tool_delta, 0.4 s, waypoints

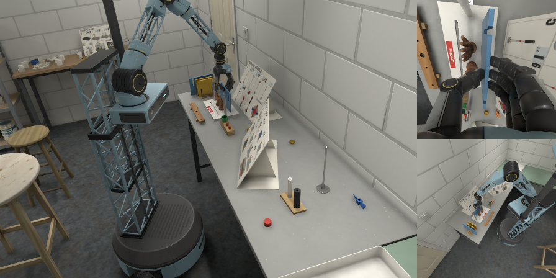R 16 881 2068, 7 100 6, 96 -8 26, 2, tips 0 -14 175, 30 12 178, 0 12 178, -30 12 178. Base. Camera 1034, -6 52 85, 99 11 0

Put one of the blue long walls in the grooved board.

R503493502494497499498t500517492i500490496m500490496r500489495 B500500500
